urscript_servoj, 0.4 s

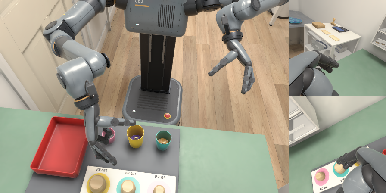R joints 69 41 -45 84 73 -69 103, 717 -11 191, -2 83 -56, 77 -34 -54, 96, tips 17 -13 122, 29 106 123, 6 107 125, -13 40 67. L joints -50 91 67 141 -119 70 -50, 451 292 206, 66 -36 -66, -43 -90 7, 96, tips 17 13 122, 29 -106 123, 6 -107 125, -18 -107 121. Torso joints 511. Camera 976 98 752, -60 -10 -79, -17 99 0
servoj([1.2047, 0.7113, -0.7863, 1.4626, 1.2677, -1.2015, 1.8002]) # right
rq_move(0) # right
set_thumb([0.017, -0.013, 0.122]) # right
set_index([0.029, 0.106, 0.123]) # right
set_middle([0.006, 0.107, 0.125]) # right
set_ring([-0.013, 0.040, 0.067]) # right
servoj([-0.8705, 1.5821, 1.1734, 2.4666, -2.0763, 1.2159, -0.8673]) # left
rq_move(0) # left
set_thumb([0.017, 0.013, 0.122]) # left
set_index([0.029, -0.106, 0.123]) # left
set_middle([0.006, -0.107, 0.125]) # left
set_ring([-0.018, -0.107, 0.121]) # left
set_torso([0.511])

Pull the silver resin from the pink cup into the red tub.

servoj([1.0372, 0.8737, -0.7088, 1.6306, 1.3030, -1.1748, 1.7512]) # right
rq_move(62) # right
set_thumb([0.017, 0.003, 0.123]) # right
set_index([0.027, 0.088, 0.125]) # right
set_middle([0.006, 0.089, 0.125]) # right
servoj([-0.7704, 1.4425, 0.9812, 2.3926, -1.8168, 1.0133, -0.7392]) # left
rq_move(63) # left
set_thumb([0.017, -0.004, 0.123]) # left
set_index([0.027, -0.089, 0.125]) # left
set_middle([0.006, -0.089, 0.125]) # left
set_ring([-0.016, -0.089, 0.121]) # left
